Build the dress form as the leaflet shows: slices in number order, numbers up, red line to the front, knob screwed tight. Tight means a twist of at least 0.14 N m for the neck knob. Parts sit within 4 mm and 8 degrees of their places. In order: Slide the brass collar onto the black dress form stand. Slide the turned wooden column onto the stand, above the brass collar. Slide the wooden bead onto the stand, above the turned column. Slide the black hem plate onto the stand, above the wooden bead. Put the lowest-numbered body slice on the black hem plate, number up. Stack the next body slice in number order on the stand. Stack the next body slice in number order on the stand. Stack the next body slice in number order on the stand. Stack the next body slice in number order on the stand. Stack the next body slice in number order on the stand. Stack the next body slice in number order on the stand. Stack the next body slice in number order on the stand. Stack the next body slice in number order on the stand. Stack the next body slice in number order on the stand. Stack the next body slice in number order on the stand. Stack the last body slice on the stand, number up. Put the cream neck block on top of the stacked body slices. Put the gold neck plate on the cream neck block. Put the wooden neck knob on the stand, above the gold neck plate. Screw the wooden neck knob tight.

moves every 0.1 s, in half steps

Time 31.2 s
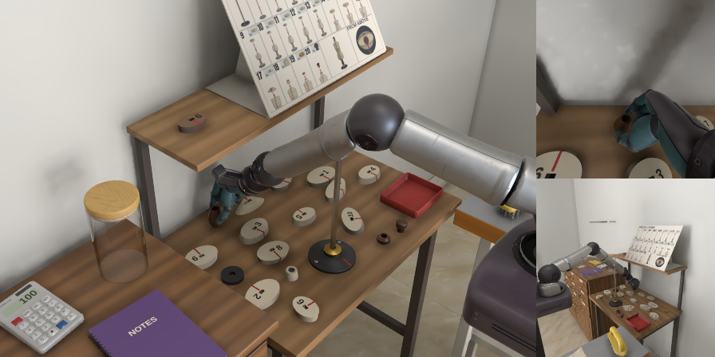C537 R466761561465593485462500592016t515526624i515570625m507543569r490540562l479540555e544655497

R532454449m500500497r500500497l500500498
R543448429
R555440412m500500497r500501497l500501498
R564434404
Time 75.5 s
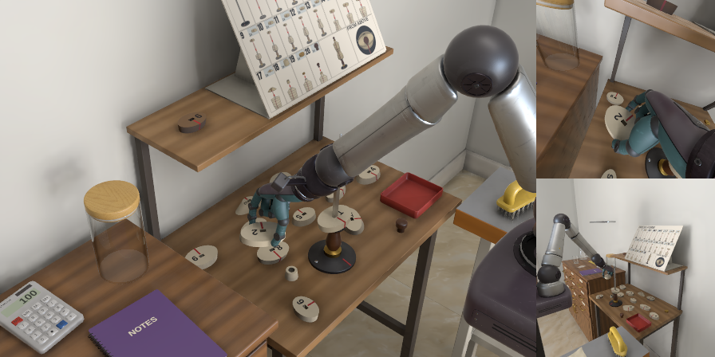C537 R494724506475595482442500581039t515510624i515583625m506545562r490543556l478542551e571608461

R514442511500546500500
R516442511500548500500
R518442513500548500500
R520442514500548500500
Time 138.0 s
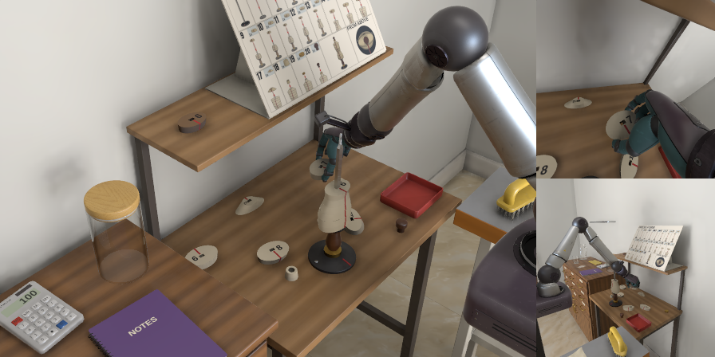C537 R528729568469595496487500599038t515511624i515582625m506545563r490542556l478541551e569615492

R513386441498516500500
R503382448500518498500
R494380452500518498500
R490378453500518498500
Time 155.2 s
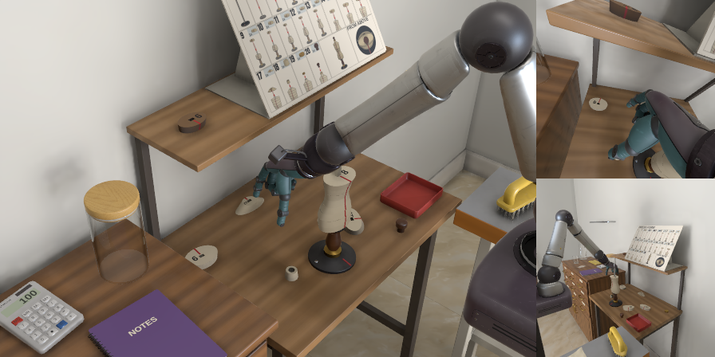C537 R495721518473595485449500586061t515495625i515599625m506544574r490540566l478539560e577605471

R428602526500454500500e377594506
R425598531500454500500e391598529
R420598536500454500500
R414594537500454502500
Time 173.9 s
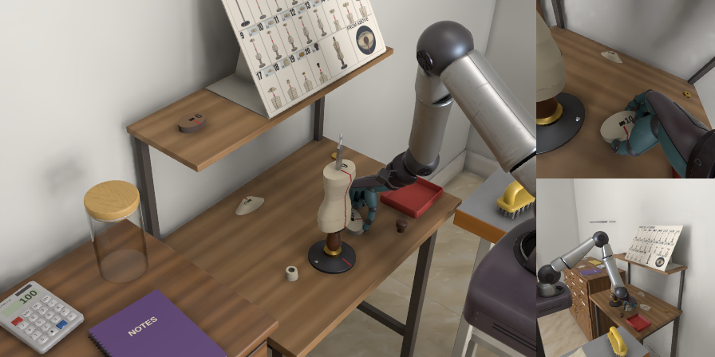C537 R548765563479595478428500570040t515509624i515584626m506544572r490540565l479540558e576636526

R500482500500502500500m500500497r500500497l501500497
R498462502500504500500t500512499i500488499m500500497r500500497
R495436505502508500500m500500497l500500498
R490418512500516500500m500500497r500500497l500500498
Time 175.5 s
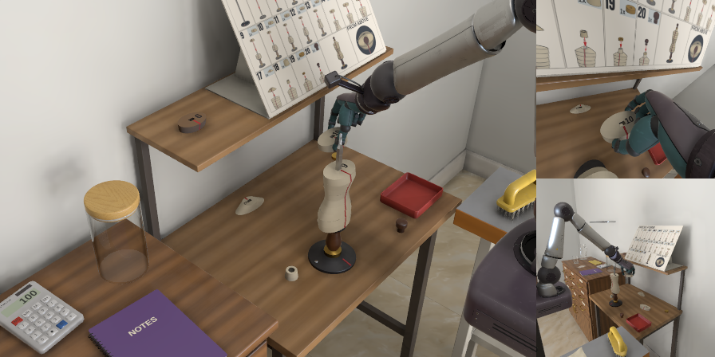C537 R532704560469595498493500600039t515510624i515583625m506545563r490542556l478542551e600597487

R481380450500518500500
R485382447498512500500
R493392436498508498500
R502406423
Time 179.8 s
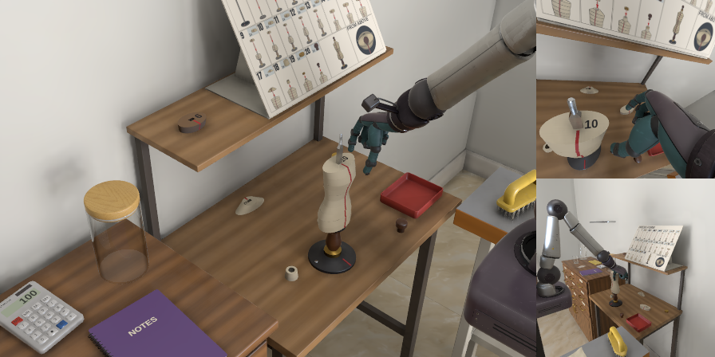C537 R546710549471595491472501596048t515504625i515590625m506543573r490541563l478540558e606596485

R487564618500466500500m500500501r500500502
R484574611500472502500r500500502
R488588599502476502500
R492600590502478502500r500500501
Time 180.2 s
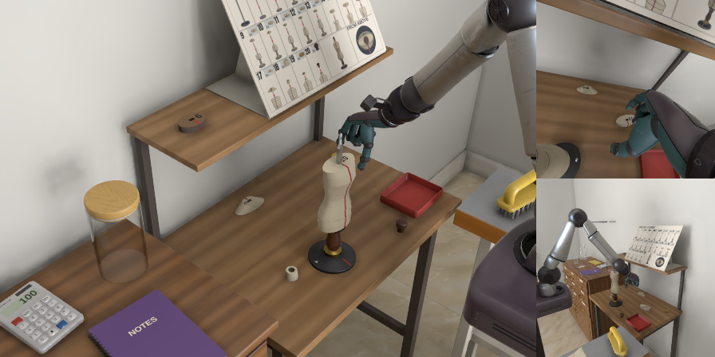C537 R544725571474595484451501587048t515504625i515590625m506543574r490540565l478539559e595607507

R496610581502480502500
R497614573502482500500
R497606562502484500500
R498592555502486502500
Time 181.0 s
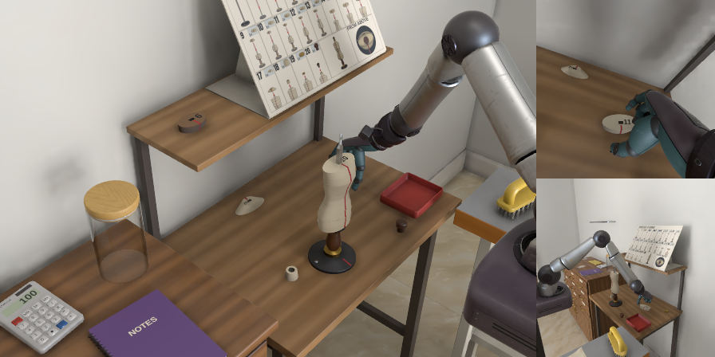C537 R543755590476595480436500577048t515504625i515590625m506543574r490540566l478539559e588634533

hold
R500498500
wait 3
R500498498
hold
hold
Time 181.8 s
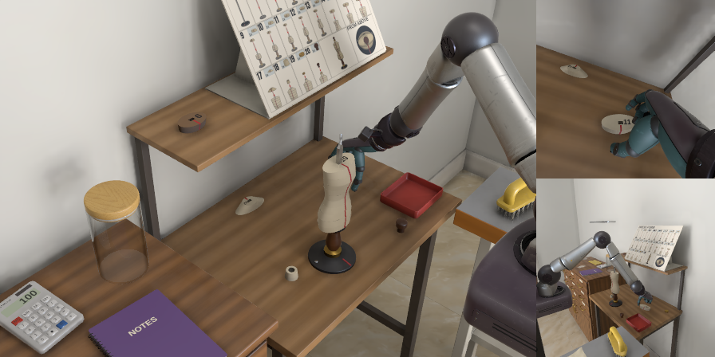C537 R543756591476595480436500577048t515504625i515590625m506543574r490540566l478539559e588635533

R493506505t500504500i500495500
R487516514
R485526516t500504500i500495500
R490532512t500504500i500496500
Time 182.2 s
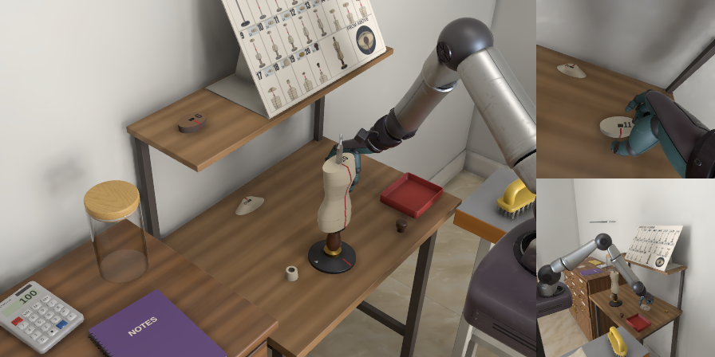C537 R541759593476595480436500577042t515507625i515585625m506543574r490540566l478539559e587638535

R495534507t500504500
R498534502t500507500i500492500m500500499
R500526500t500502500i500499500m500501500
R500520498t500508499i501491499m500500499r500500499l500500499
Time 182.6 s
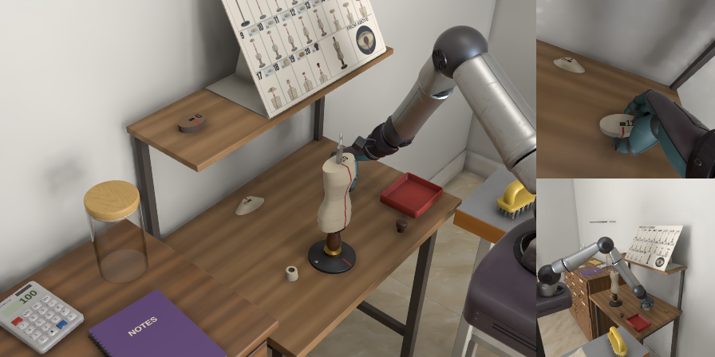C537 R540764594476595480436500577034t515513625i515580625m506544574r490540566l478539559e586643537

Rt500498500i500503500m500500501r500500501l501500500
hold
Rr500500501
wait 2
Rt500506500i500495500
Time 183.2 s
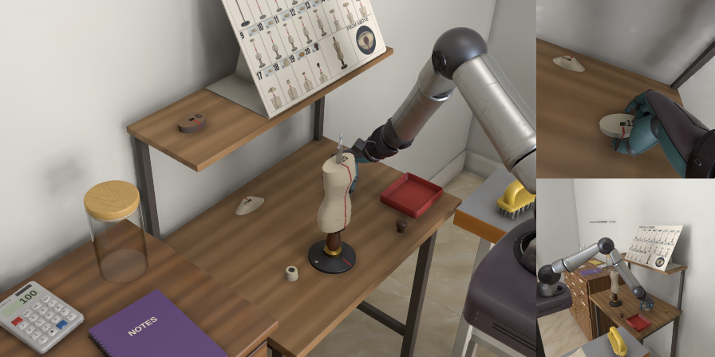C537 R540766593476595480436500577037t515511625i515582625m506543575r490540566l479539559e586644538

hold
Ri500495500
Rt500504500i500495500
Rt500504500i500495500
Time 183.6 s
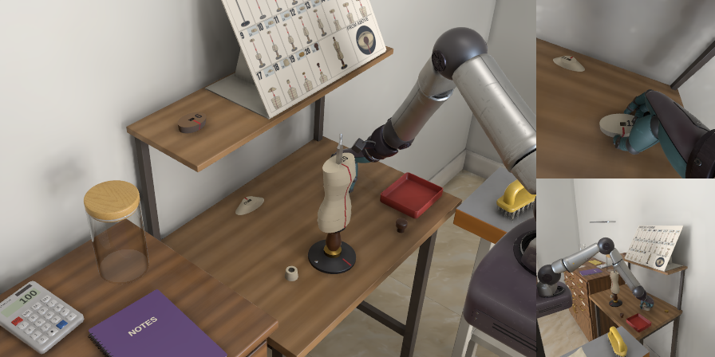C537 R540765593476595480436500577028t515517625i515576626m506543575r490540566l479539559e586644538

Rt500504500i500494500
Rt500503499i500496499m500500499
Rt500507499i501493499m500500497r500500498l500500498
Rt501511498i502489498r500500497l500500497
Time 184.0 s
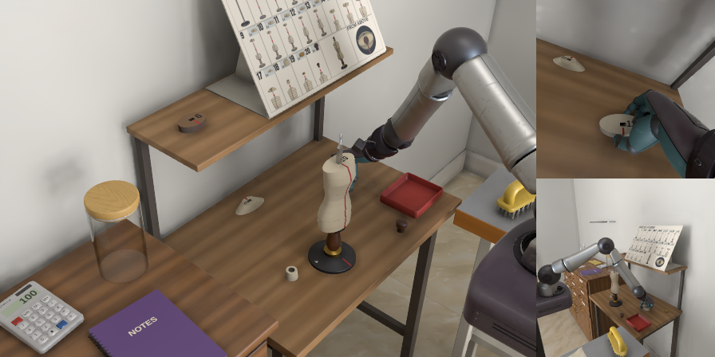C537 R540765593476595480436500577026t515518624i515574625m506544573r490540565l479539558e586644538

Rm500500497
R500496498t501513498i501488498m500500497r500500497l501500497
R501482496500502500500m500500497r500500497
R499462492500504500500m500500497l501501498
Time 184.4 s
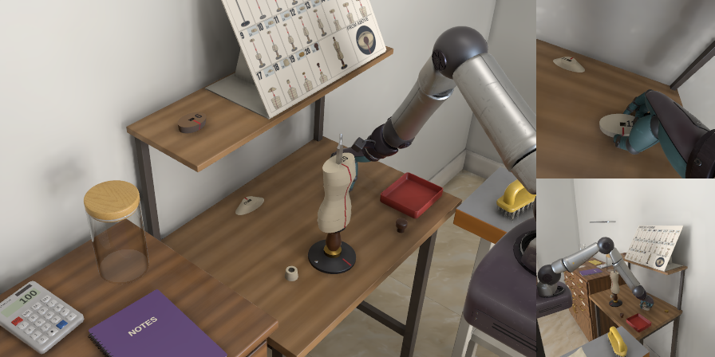C537 R540765593476595480436500577025t515519624i515574625m506544570r490540562l479539555e586643537

R498440477500510500500m500500497r500500497l500501498
R497422463500518500500
R494410444500526500500m500500497r500501497l500500498
R490402431500532500500
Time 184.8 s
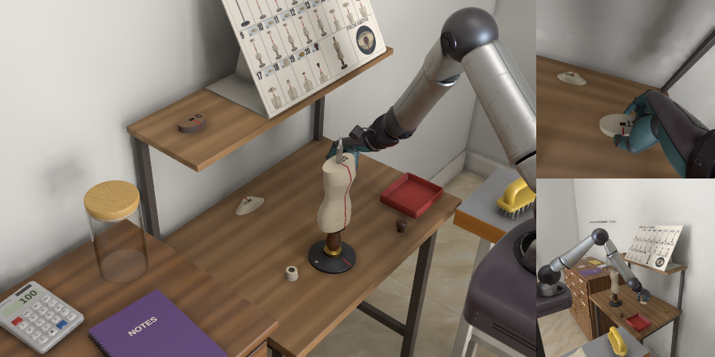C537 R539750587474595484446500584025t515519624i515574625m506544566r490541558l479540553e587631530

R490400421500536500500t500512498m500500497r500501498l500501498
R488398419500536500500
R488396421498534500500
R487394425498532500500m500501499r500501499l500501499
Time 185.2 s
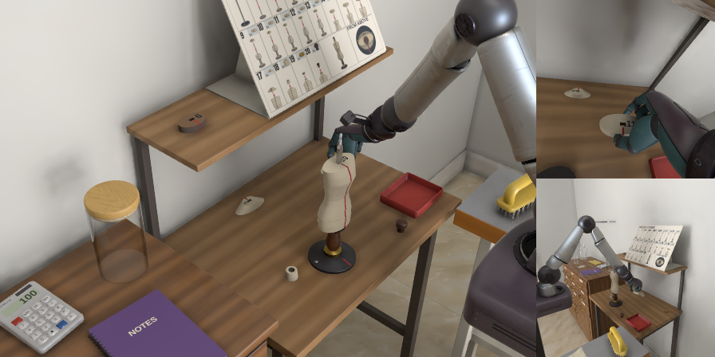C537 R536732573470595490466500594025t515519624i515574625m506544563r490541557l478541551e586614511

R486390430498528500500
R483388436500522500500
R484384442500518498500r499501499
R483382448500512498500
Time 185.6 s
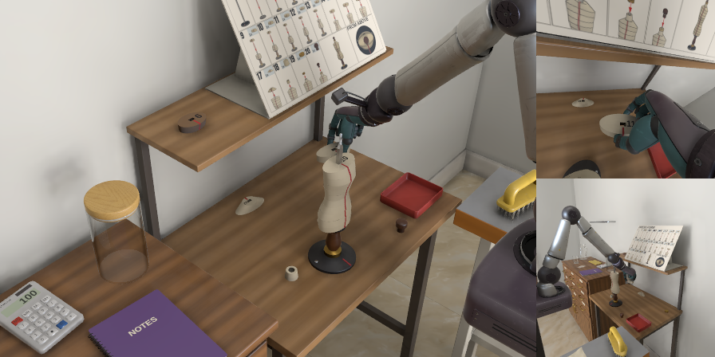C537 R533712563470595494479500598026t515519624i515574625m506545563r490542556l478542551e594601493

R482382452
R484380456
R482380456500494500500
R484380454498488500500
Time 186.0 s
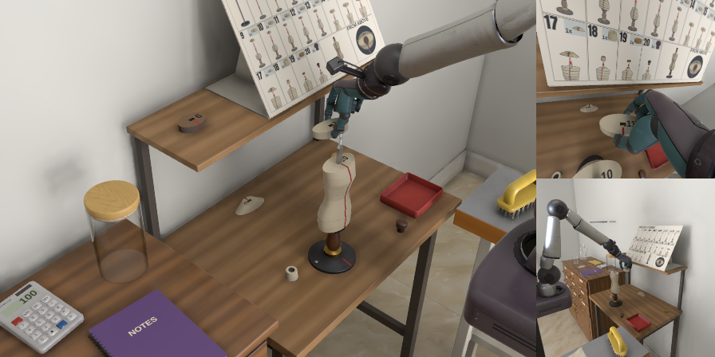C537 R530691555470595494480499598026t515519624i515574625m506545563r490543556l478542551e609595484

R490390441498480500500
R501406427498474500500
R513440417500472500500
R523472419500476500500
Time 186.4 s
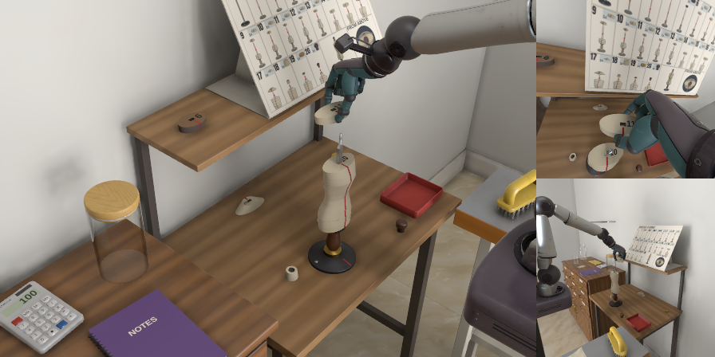C537 R530677542471595490466500594026t515519624i515574625m506545563r490543556l478542551e619592473

R524500433500482500500
R521508451500488502500
R515510472
R508504487
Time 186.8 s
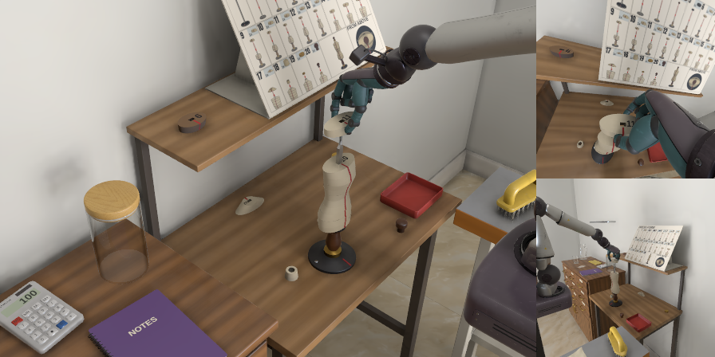C537 R533678534472595488459500591026t515519624i515574625m506545563r490543556l478542551e623592464

hold
hold
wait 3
R504500503
hold
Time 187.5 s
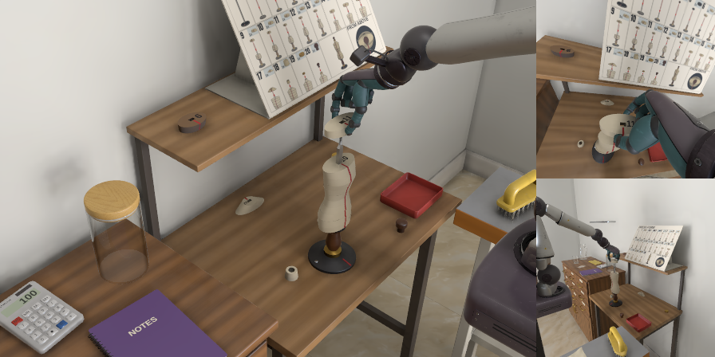C537 R533678534472595488459500591026t515519624i515574625m506545563r490543556l478542551e623592464

hold
hold
R502506500498494500500
R502512502498490498500
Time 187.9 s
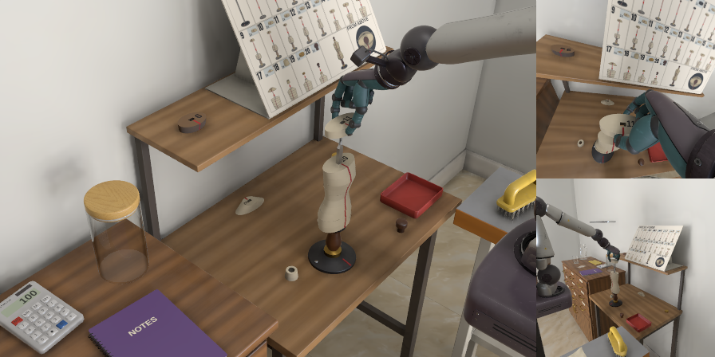C537 R533679534472595487458500591026t515519624i515574625m506545563r490543556l478542551e623592464

R499520504500490498500
R500524502
R502528500
R502532498
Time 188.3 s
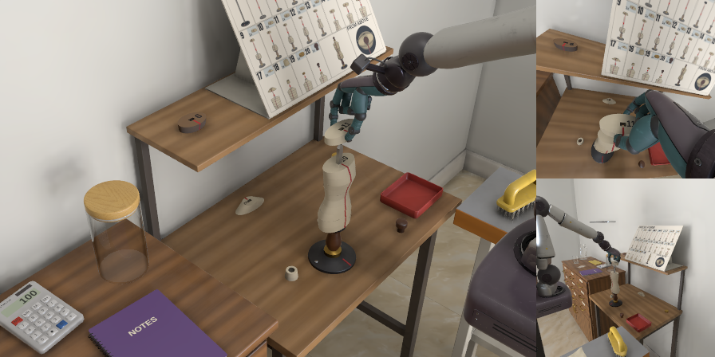C537 R533683534473595486455500589026t515519624i515574625m506545563r490543556l478542551e621592467

R502538498
R502540500
R502534500
R502530500
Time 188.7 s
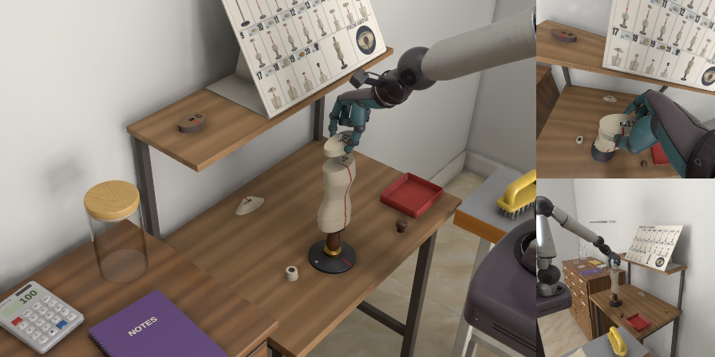C537 R533689534473595486455500589026t515519624i515574625m506545563r490543556l478542551e619592471

R502536500
R504548501
R504548499
R502534498
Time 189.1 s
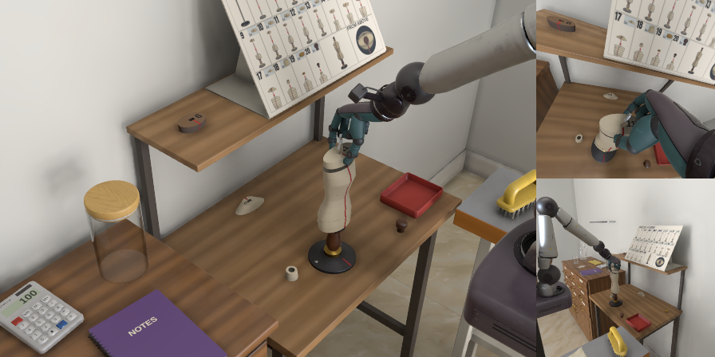C537 R533698534473595486455500589026t515519624i515574625m506545563r490543556l478542551e616593476

R502518498
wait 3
R504500501t500506499i501494499
Rt500499500i500499500
R506500501t500498500i500502500
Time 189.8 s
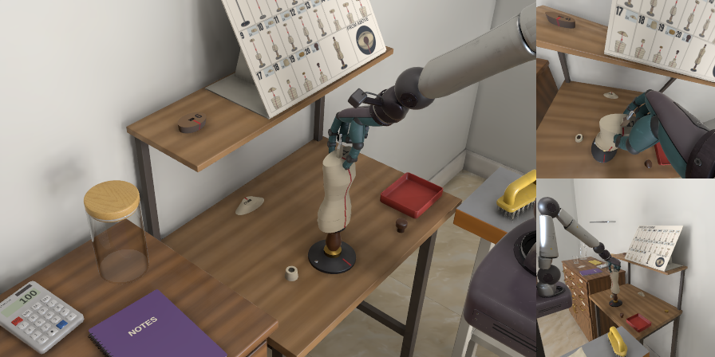C537 R533699534473595486455500589027t516518624i515574625m506545563r490543556l478542551e615593477

R508500503t500496500i500504500
R518496511500504500500t500494500i500506500m500499503r500499502l500499501
R530494524500508500500t500496500i500506500m500499506r501497503l501498505
R550496540500514502500i500503500r500498506l500499504
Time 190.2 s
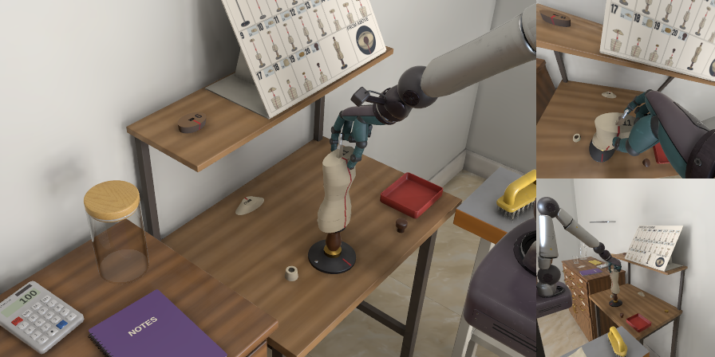C537 R536699536473595487457500590034t515513624i515580625m506544566r490541557l478541552e616593476

R563506556500518502500m500500506r500499504l501498504
R560532574500514500500m500500506r500500503l500499504
R544562583r500500502l501499504
R513586588500496500500r500500502
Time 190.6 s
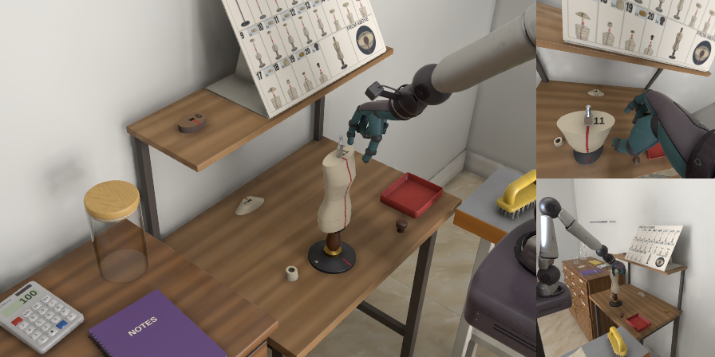C537 R545704547472595489464501593035t515512624i515581625m506543573r490540562l478539558e616594483

R483596584500486500500r500500502
R455596577500476500500r500500502l500500501
R436594572502470500500r500500502
R423588567502466502500r500500502
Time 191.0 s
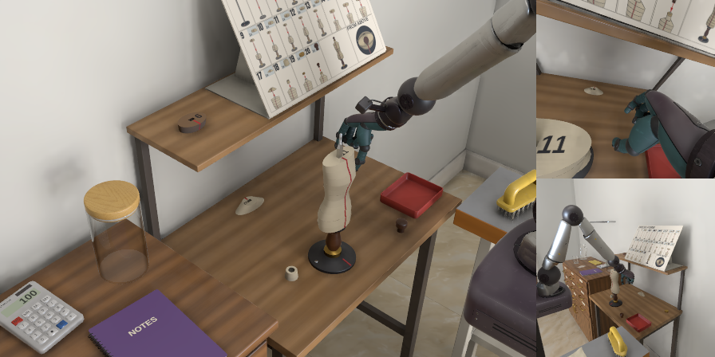C537 R539721562474595485453501588035t515512624i515581625m506543574r490540565l478539559e613605510

R416586562502464502500
R412586557502462502500
R408588548502462502500
R406590538502462500500
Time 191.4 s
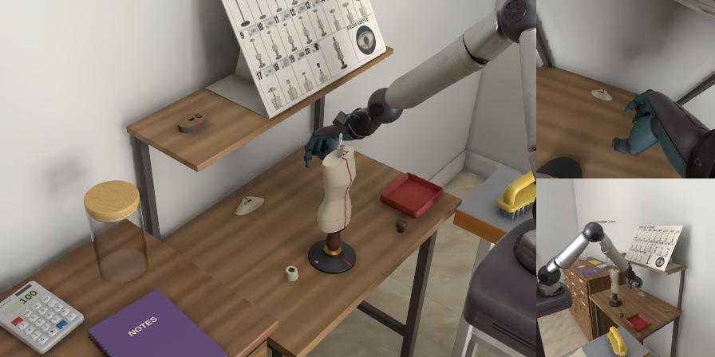C537 R524736572477595479434501575035t515512624i515581625m506543574r490540566l478539559e612626534

R402590527502460500500e481660592
R394584515502458500500e474666575
R390574511502458502500e459668556
R393552509500462502500e448650531
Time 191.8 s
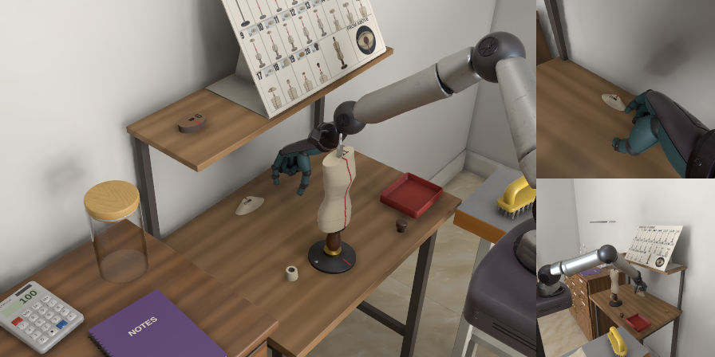C537 R506752577483595474417501556035t515512624i515581625m506543574r490540566l478539559e608654549

R401530508500466502500e437624511
R421512510502472500500
R441502510502478500500
R466498506
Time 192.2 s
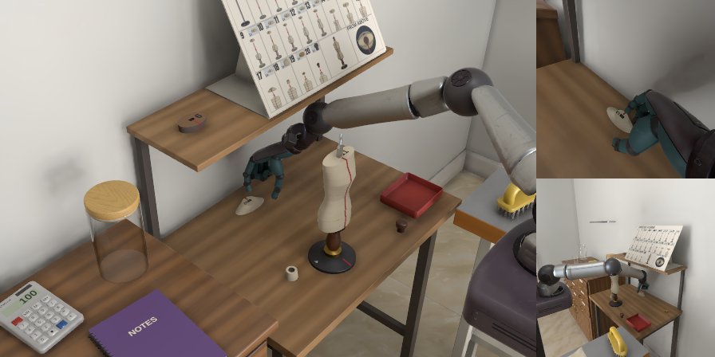C537 R491756579488595472408501540035t515512624i515581625m506543574r490540566l478539559e597672550

hold
R496498499
hold
hold
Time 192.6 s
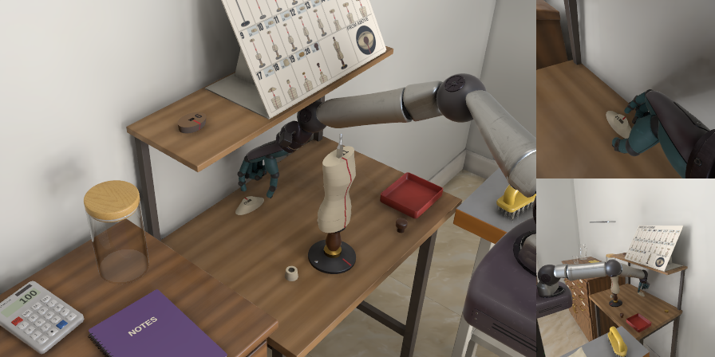C537 R489756579489595472408500538035t515512624i515581625m506543574r490540566l478539559e595674549

R491506503t500501500i500499500
R483516505t500506500i500494500r500500499
R479526506t500501500i500499500r500501500
R483532505t500506499i501494499r500500499
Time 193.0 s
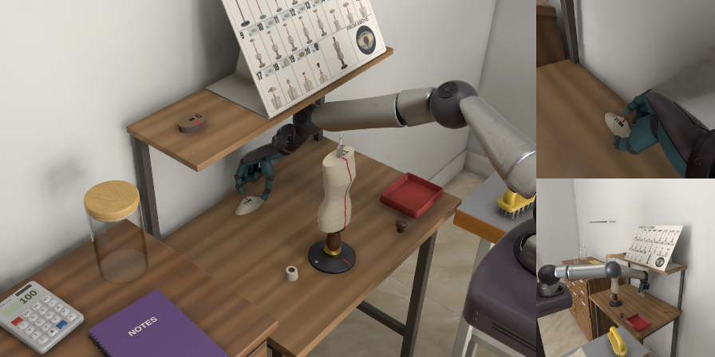C537 R486759581489595472408500538031t515515624i515578625m506543574r490540566l478539559e592677548

R491532503t500498500i500502500r500500501
R498532500
R500526500
R500520498
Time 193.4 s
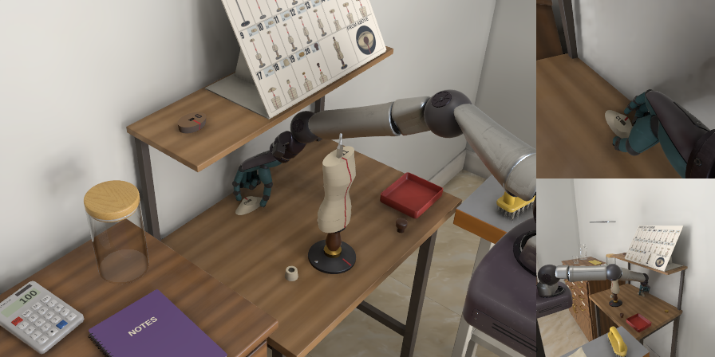C537 R486765581489595471408500538032t515514624i515579625m506543574r490540566l478539559e590682547

R500510498
hold
R502500498
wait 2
Rt500505500i500495500
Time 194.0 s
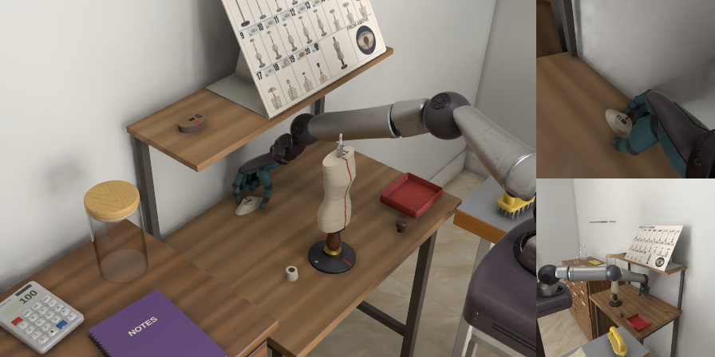C537 R486766581488595472408500538033t515514624i515580625m506543574r490540566l478539559e589683547

hold
Rt500505500i500495500
Rt500504500i500495500
Rt500504500i500495500
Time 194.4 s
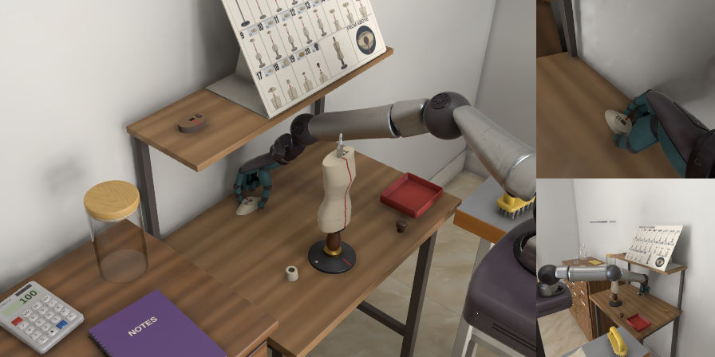C537 R486766581488595472408500538024t516520624i515573626m506543574r490540566l478539559e589683547

Rt500504500i500495500
Rt500501500i500499500
Rt500504499i501495499r500500499
Rt500508498i501491498m500500498r500500497l501501498
Rt500511497i501488497m500500497
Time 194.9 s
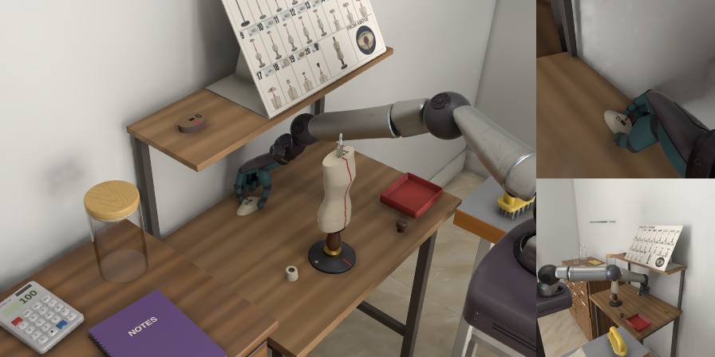C537 R486766581489595472408500538021t515521624i516571625m506543573r490540565l479539559e589683547

R506490499500502502500t501511498m500500497r500500497l501501497
R516476499500506502500t501511498i501489498m500500497r500500497
R535460500500514500500m500500497r500500497l500500498
R555450502500524500500m500500497r500500497l500500498
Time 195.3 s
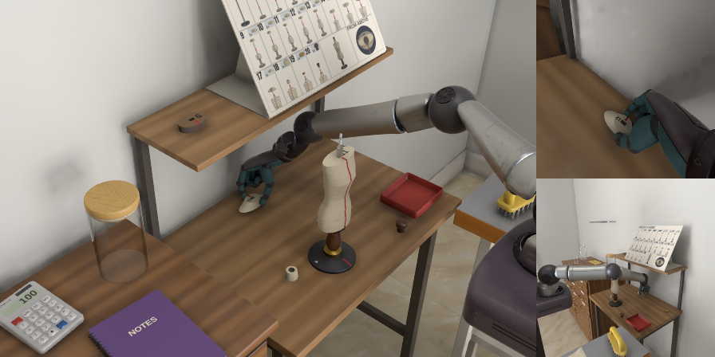C537 R487763581487595472408500540020t515522624i515570625m507544570r490540562l479540556e593679549

R575446499500534500500m500500497r500500497l500500498
R592444498500540500500
R602442498500544500500m500500497r500501497l500501498
R604440499498546500500
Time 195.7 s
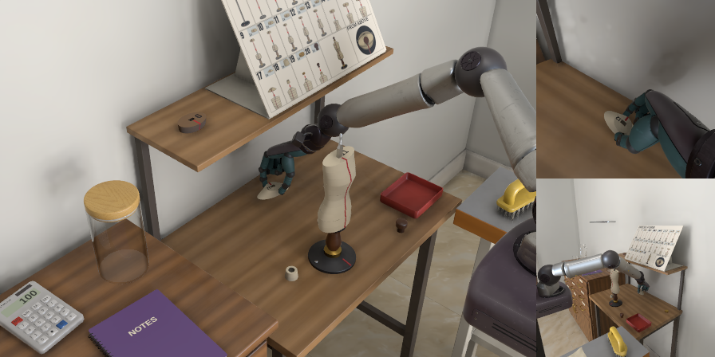C537 R502753581481595476421499561020t515522624i515570625m507544566r490540559l479540554e603656548

R604438499498548500500
R604434500498548500500m500501498r499501499l500501498
R602426500500548498500
R598416497500548498500
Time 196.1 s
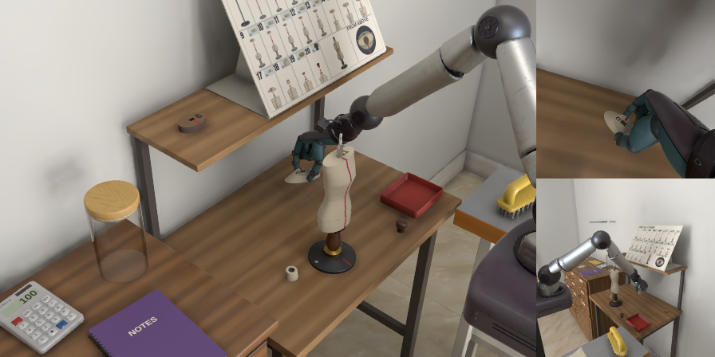C537 R520742581474595482442500581020t515522624i515570625m507544563r490542557l478542551e604630536

R592406496500548498500t502511498r500501499
R589398494500546500500
R583390493500546500500
R575386489498546500500
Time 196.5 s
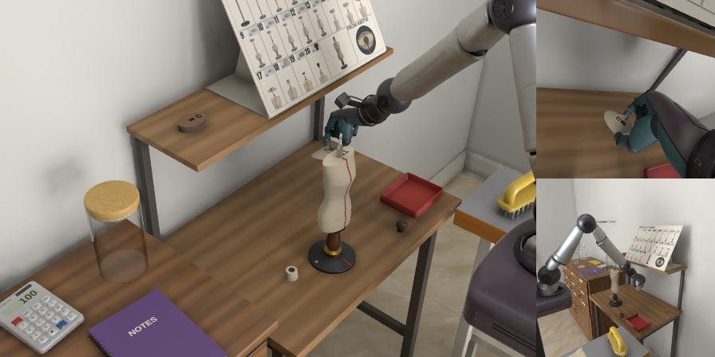C537 R536724580470595491468499595020t516522624i515570625m507545563r490542556l478542551e602611516

R563384487498546498500
R554384483498546498500
R544388480500546498500
R535394476500546498500e484468377
